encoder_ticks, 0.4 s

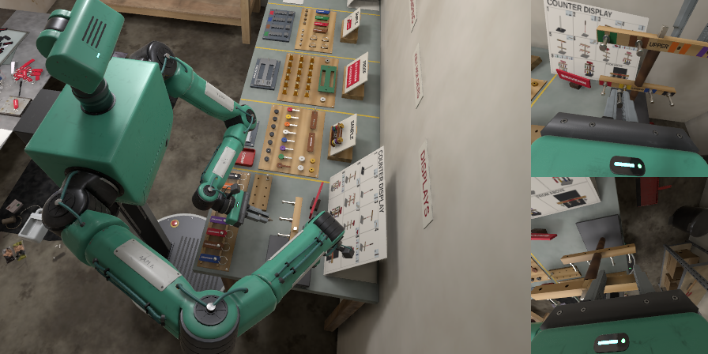R joints 101 29 -117 91 110 -75 -126, 588 -150 285, -21 0 -98, 0 -100 0, 50. L joints 36 17 -90 119 -30 -101 -97, 458 -19 216, 91 0 -42, 0 -100 -1, 9. Torso joints 829. Base. Camera 538 -515 1299, -8 51 -85, 99 17 1
3193,2379,714,3078,3299,1199,614,50,2460,2239,1027,3405,1711,900,946,9,829,0,0,2048

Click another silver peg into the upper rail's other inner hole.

3193,2379,714,3079,3299,1199,614,50,2498,2125,971,3289,1543,890,962,0,829,0,0,2048
